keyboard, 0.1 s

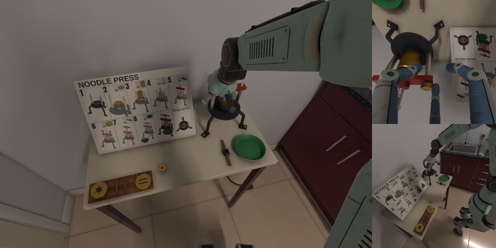R 103 439 482, -10 90 42, -95 -22 23, 52, tips 0 -36 146, 31 18 146, -24 18 145. Base. Camera 652, 0 78 62, 100 0 0

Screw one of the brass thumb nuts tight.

> d4 w5 z6 middle -1 1 0
